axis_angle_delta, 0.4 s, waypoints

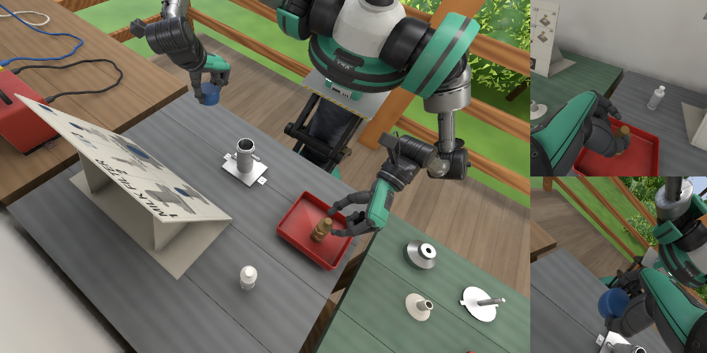R 445 -231 1036, 0 1 -100, -99 -14 0, 47, tips 15 15 124, 24 77 125, 6 76 125, -10 43 56, -22 42 51. L 524 209 970, 42 -55 -72, -79 -61 0, 19, tips 15 -24 124, 15 -71 126, 7 -44 72, -10 -41 63, -21 -39 58. Base. Camera 825 174 1480, -49 -26 -83, -58 81 9

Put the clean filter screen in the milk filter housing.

right position: 0.0 0.0 0.0; gripper: 3.2; thumb: 0.2 2.8 -0.6; index: -0.2 -1.5 -0.3; middle: 0.0 -1.4 -0.4; ring: 0.0 0.0 0.0; little: 0.1 0.0 0.1
left position: 5.5 -1.1 3.3; rotation: -0.12 -0.14 0.98 5.6; gripper: 2.4; thumb: 0.0 0.3 0.0; index: 0.0 -0.3 0.0; middle: 0.0 0.0 0.2; ring: 0.0 0.0 0.3; little: 0.0 0.0 0.2
base: 0.0 0.0 0.0
